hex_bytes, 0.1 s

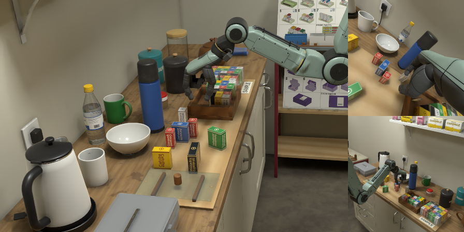R 32 633 1502, -5 100 1, -96 -5 27, 20, tips 19 29 148, 20 84 150, 8 52 89, -13 48 79. Camera 776, -4 42 91, 100 9 0

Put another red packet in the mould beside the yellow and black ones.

8C183586B810800804D2C800800800800800800800800800800800800
